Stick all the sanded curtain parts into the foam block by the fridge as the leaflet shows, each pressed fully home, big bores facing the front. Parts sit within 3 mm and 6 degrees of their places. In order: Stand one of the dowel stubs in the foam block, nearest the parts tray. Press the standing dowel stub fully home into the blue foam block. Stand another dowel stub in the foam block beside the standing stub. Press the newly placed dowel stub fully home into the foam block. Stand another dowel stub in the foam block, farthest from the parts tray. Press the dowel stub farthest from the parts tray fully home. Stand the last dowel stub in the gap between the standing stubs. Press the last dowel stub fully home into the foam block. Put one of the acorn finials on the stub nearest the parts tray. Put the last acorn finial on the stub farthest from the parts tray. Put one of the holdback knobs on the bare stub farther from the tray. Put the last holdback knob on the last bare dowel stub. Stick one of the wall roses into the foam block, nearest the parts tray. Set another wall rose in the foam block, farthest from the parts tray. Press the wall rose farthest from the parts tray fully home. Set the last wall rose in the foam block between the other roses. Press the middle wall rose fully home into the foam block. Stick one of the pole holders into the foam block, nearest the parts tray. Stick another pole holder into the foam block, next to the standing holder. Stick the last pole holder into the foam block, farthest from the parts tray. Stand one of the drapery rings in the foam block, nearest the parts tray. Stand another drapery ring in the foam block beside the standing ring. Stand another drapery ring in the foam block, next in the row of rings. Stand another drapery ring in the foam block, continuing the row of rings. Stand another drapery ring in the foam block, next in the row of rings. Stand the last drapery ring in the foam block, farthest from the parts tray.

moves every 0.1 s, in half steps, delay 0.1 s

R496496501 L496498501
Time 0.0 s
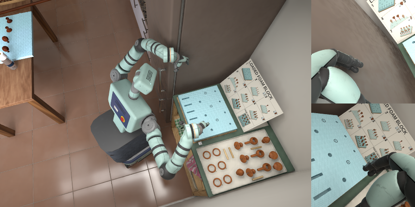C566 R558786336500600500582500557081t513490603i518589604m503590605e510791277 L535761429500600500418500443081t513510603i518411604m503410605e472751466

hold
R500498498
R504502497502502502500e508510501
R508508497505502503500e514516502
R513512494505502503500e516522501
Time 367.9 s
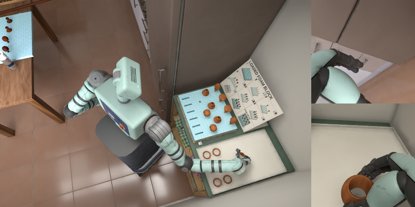C566 R631833305499583555595518475044t513511604i520568605m505568605e538810291 L396883442492594532426516435081t513510603i518411604m503410605e357792370

R500514502498500500500
R500530502
R500532502
R498528502
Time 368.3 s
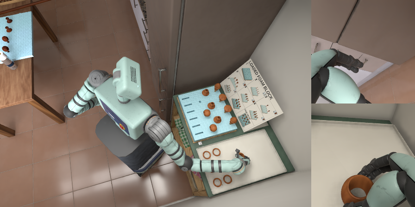C566 R631837305498584555595518475044t513511604i520568605m505568605e538811291 L396883442492594532426516435081t513510603i518411604m503410605e357792370

R498514502
R500502500498500500500
R500496502
hold
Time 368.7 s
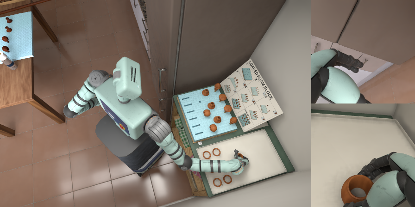C566 R631841305498584554595518475044t513511605i520568605m505568605e537812292 L396883442492594532426516435081t513510603i518411604m503410605e357792370

Rt500515498i500493499m500492498
Rt500505500i500498500m500497500
Rt500499500i500501500m500501500
Rt500499500i500502500
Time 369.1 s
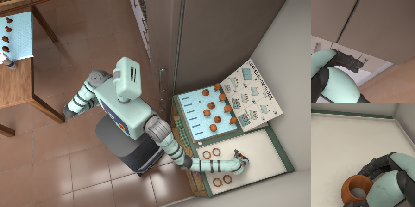C566 R631841305498584554595518475045t513511605i520568605m505568606e537812292 L396883442492594532426516435081t513510603i518411604m503410605e357792370

Rt500499500i500502500m500502500
Rt500498500i500502500m500502500
Rt500494500i500505500m500506500
Rt500490500i500509500m500509500
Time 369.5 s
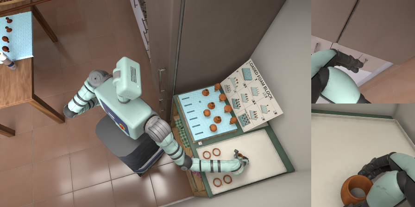C566 R631841305498584554595518475050t513508605i520571605m505571606e537812292 L396883442492594532426516435081t513510603i518411604m503410605e357792370

Rt500492500
hold
hold
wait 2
R502486500
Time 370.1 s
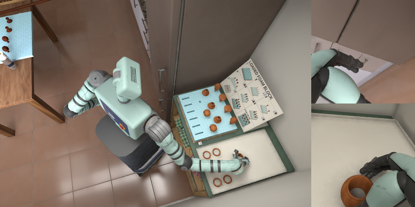C566 R631841305498584554595518475068t513499605i520579605m505579606e537812292 L396883442492594532426516435081t513510603i518411604m503410605e357792370

R504472500
R506450501t500501500
R508436501496500500500
R506448503478504504500e518484496
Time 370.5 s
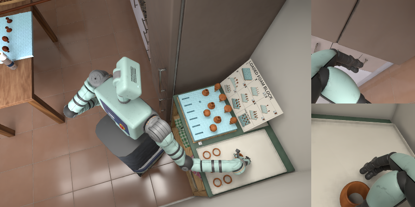C566 R632835305498584554595518475068t513499605i520579605m505579606e539810291 L396883442492594532426516435081t513510603i518411604m503410605e357792370

R501472508459510508500
R499486512449512509500
R497490512447514511500
R497494512447514513500
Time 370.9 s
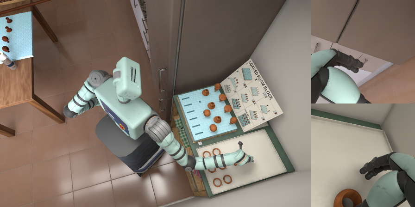C566 R633829305497595530593514465067t513500605i520579605m505579606e543807291 L396883442492594532426516435081t513510603i518411604m503410605e357792370

R499496512447512513500
R499498510446512515500
R497502510448514517500
R497510510454512516500
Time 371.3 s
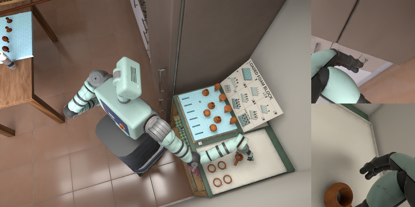C566 R632829305488599490587506451067t513500605i520579605m505579606e550805297 L396883442492594532426516435081t513510603i518411604m503410605e357792370

R499518510460510514500
R499512506477506510500
hold
hold
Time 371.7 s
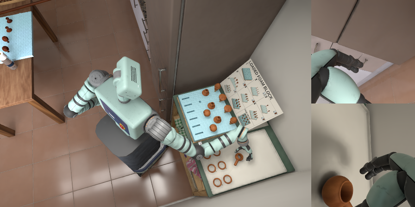C566 R632832306476590465583500444067t513500605i520579605m505579606e555803306 L396883442491594532426516435081t513510603i518411604m503410605e357792370

R496510500
R496522500502498498500
R498528502
R498530502
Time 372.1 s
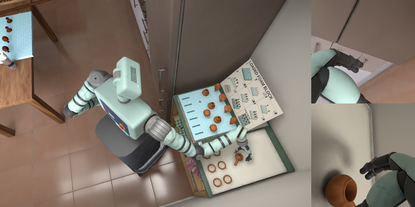C566 R631835306476591465583500444067t513500605i520579605m505579606e554804305 L396883442492594532426516435081t513510603i518411604m503410605e357792370

R500526500
R500518500
R498508502
hold
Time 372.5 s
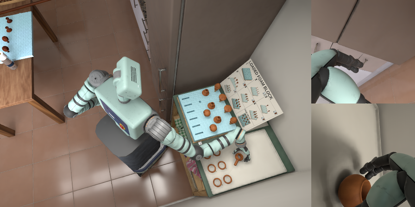C566 R631841306477591465583500444067t513500605i520579605m505579606e554805305 L396883442492594532426516435081t513510603i518411604m503410605e357792370

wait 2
Rt500504500i500495500m500496500
hold
Rt499504500i500495500m500496500
Rt499504500i500495500m500495500
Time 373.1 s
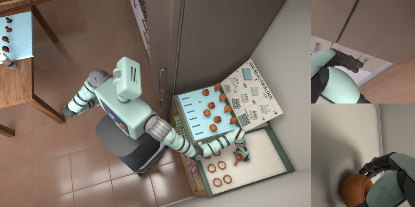C566 R631841306477591465583500444060t513503605i520575605m505576606e553805305 L396883442492594532426516435081t513510603i518411604m503410605e357792370

Rt500504500i500495500m500495500
Ri500495500m500495500
Rt500504500i500495500m500495500
Rt500504500i500495500m500495500
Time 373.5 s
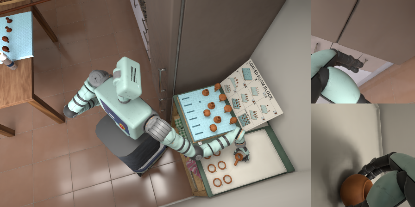C566 R631841306477591465583500444050t513507605i520569605m505570606e553805305 L396883442492594532426516435081t513510603i518411604m503410605e357792370

Rt500499500i500498500m500494500
Rt500503500m500498499
Rt501512499i499496499m500496498
Rt501521498i499492499m500493498
R500492500t501520497i499491499m500492498
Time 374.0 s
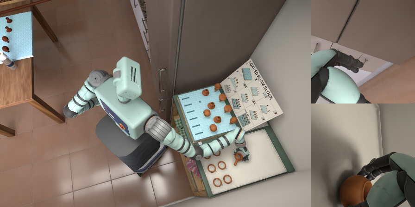C566 R631841306477591465583500444047t513507605i520567605m505567605e553805305 L396883442492594532426516435081t513510603i518411604m503410605e357792370

R500486500t501520497i499489499m500489498
R498480502
R498478502
R498482502t501520497
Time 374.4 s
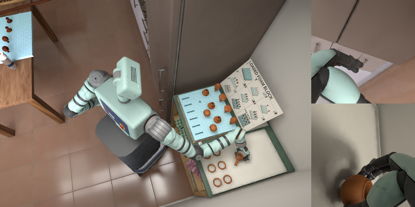C566 R631839306477591465583500444045t513509605i520566605m505567605e553805305 L396883442492594532426516435081t513510603i518411604m503410605e357792370

hold
R500494500
hold
hold
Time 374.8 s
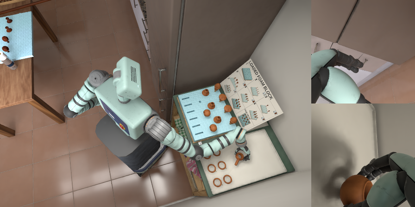C566 R631837306477591465583500444045t513509605i520566605m505567605e554805305 L396883442492594532426516435081t513510603i518411604m503410605e357792370

R498474502
R498448504500500498500e506492499
R497428506502502496500e510490505
R497414508506506497500e514492517
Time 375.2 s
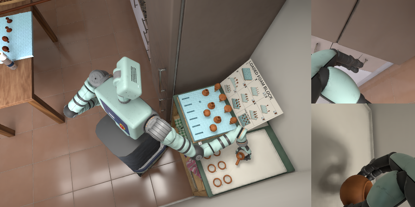C566 R631832306477591465583500444045t513509605i520566605m505567605e554804305 L396883442491594532426516435081t513510603i518411604m503410605e357792370

R497410514511508493500
R496408520515512489500
R495410528524518484500
R495420534528522477500
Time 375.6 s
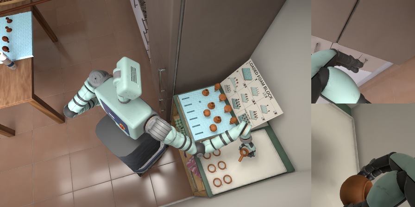C566 R631813309481595475580500440045t513509605i520566605m505567605e557803311 L396883442492594532426516435081t513510603i518411604m503410605e357792370

R492440537529524473500
R490458541531524471500e498508546
R492476541531526469500
R492488541527526466500
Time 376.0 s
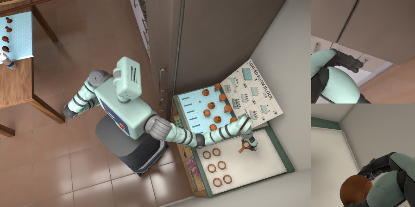C566 R630800318499600500568500427045t513509605i520566605m505567605e559803323 L396883442491594532426516435081t513510603i518411604m503410605e357792370

R492496539525524468500
R493498535521520472500
R494498522512512481500
hold
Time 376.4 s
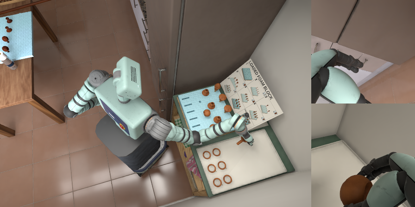C566 R630799327525595517554501416045t513509605i520566605m505567605e554809329 L396883442492594532426516435081t513510603i518411604m503410605e357792370

hold
hold
hold
hold
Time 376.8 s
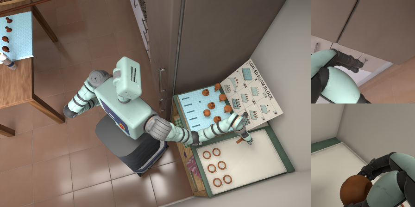C566 R630799328528594518552501415045t513509605i520566605m505567605e553810329 L396883442492594532426516435081t513510603i518411604m503410605e357792370

B498506503
B495518508
B491530512
B488540517
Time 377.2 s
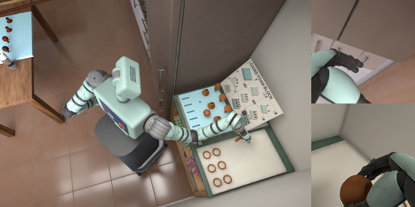C566 R627800332527594519554502416045t513509605i520566605m505567605e550810332 L391882443490594533427516434081t513510603i518411604m503410605e354792370

B485549521
B483555523
B482558524
B482558525
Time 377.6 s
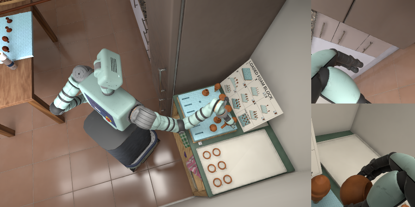C566 R605799355527594521559501419045t513509605i520566605m505567605e532810348 L364883450489594531431516429081t513510603i518411604m503410605e334792374

B483555524
Rt500520497m500490498 B485549521
B487541517
B491532513
